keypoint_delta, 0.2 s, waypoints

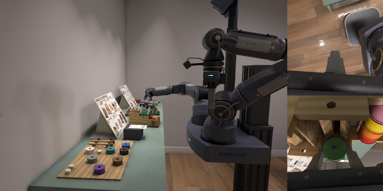R 3 344 1514, -22 70 -68, 97 14 -18, 49. L 237 122 659, 0 100 0, 43 0 90, 0. Base. Camera 444, 0 13 99, 100 0 0

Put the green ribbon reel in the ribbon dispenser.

R500516500510502498490499501 L500500500502500504498500496 B500500500
